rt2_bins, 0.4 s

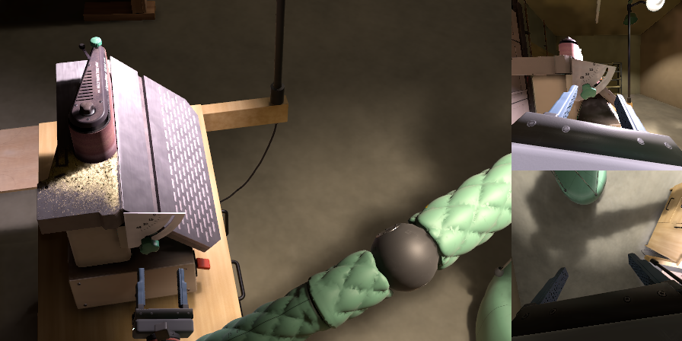R 541 41 1137, 0 0 -100, 0 100 0, 110. L 403 1105 857, 83 -48 28, -41 -87 -26, 68. Camera -402 1459 2152, 53 -39 -75, -58 -82 1

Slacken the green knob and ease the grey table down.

0 129 128 128 128 128 128 0 126 128 127 128 128 128 97
